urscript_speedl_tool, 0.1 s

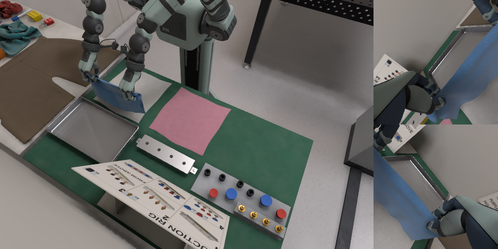R -378 667 633, 1 100 1, -50 1 -86, 2, tips 11 33 104, 18 44 106, 3 53 106, -10 42 103. L -222 665 541, 0 100 0, 50 0 87, 1, tips 12 -31 104, 17 -44 105, 3 -45 105, -11 -40 102. Base. Camera 802, -1 85 52, 100 1 0

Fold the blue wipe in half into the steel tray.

speedl(in_tool([-0.034, 0.062, 0.034, 0.01, 0.01, -0.05]), a=5) # right
rq_move(255) # right
set_thumb([0.000, 0.000, 0.000]) # right
set_index([0.000, 0.000, 0.000]) # right
set_middle([0.000, 0.000, 0.000]) # right
set_ring([0.000, 0.000, 0.000]) # right
speedl(in_tool([0.040, -0.060, 0.029, 0.02, 0.01, 0.00]), a=5) # left
rq_move(255) # left
set_thumb([0.000, 0.000, 0.000]) # left
set_index([0.000, 0.000, 0.000]) # left
set_middle([0.000, 0.000, 0.000]) # left
set_ring([0.000, 0.000, 0.000]) # left
set_base([0.000, 0.000, 0.00])
